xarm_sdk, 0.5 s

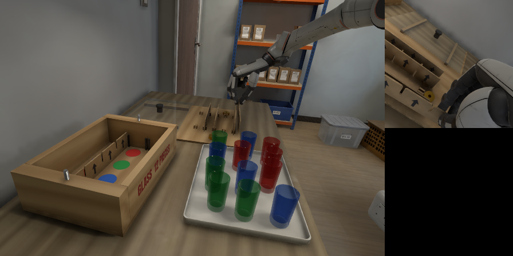R 374 -684 73, 8 -1 -100, 98 -19 8, 0, tips 21 57 176, 33 76 178, 8 77 177, -14 57 87, -30 57 78. Base. Camera 626 284 376, -5 -91 -42, -100 3 6
arm.set_servo_cartesian([373.6, -683.6, 72.7, 175.2, -0.3, 78.8])
arm.set_gripper_position(0)
arm.move_thumb(21.1, 57.1, 176.2)
arm.move_index(33.4, 76.2, 177.9)
arm.move_middle(8.4, 76.6, 177.4)
arm.move_ring(-13.7, 57.4, 86.8)
arm.move_little(-29.7, 56.7, 77.6)
base.move(0.0, 0.0, 0.0)

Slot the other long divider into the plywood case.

arm.set_servo_cartesian([397.3, -659.4, 172.8, 175.0, -0.1, 79.3])
arm.move_thumb(22.4, 71.9, 171.4)
arm.move_index(31.7, 68.2, 175.1)
arm.move_middle(8.0, 69.8, 174.6)
arm.move_ring(-14.6, 59.1, 80.5)
arm.move_little(-30.1, 58.6, 72.8)
base.move(-0.1, -0.1, 0.0)
